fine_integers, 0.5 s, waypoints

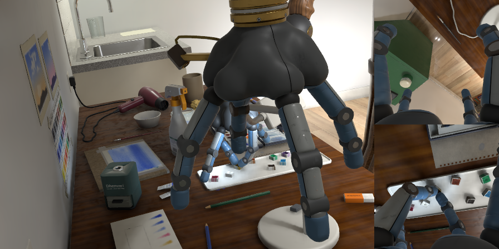R 537 82 27, 0 0 -100, -55 83 0, 1, tips 0 -10 176, 139 0 163, 0 11 176, -139 0 163. L 680 661 288, 0 0 -100, 0 -100 0, 195, tips 0 110 179, 110 0 179, 0 -110 179, -110 0 179. Base. Camera 848 1082 526, -17 -93 -34, -97 22 -12
53681,8203,2693,-9050,30078,-27,137,0,-1039,17586,13911,-3,16337,-11,1058,17623,-13887,-13,16347,67998,66135,28843,31415,3,-31,19540,0,10973,17884,10981,0,17880,-3,-10980,17881,-10984,1,17879,0,0,0

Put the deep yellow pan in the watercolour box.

52915,7027,4880,-8396,30295,-45,10,0,-514,17351,12530,-3,17230,-11,161,17077,-12885,-13,17032,68039,66145,28816,31422,2,-36,19540,0,10973,17884,10981,0,17880,-3,-10981,17880,-10984,1,17878,5,-15,-3
